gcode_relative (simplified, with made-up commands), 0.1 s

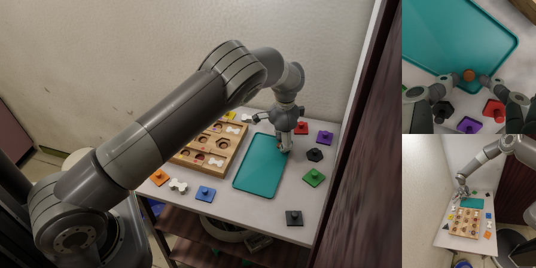R 672 259 31, 0 0 -100, 28 96 0, 33, tips 0 -29 176, 30 125 157, 0 27 177, -30 125 157. Base. Camera 234 -392 914, 16 67 -72, 93 -36 -12

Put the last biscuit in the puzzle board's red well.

G91 G1 X0.0 Y-0.1 Z-0.5 A0.0 B0.0 C0.0 S33.1
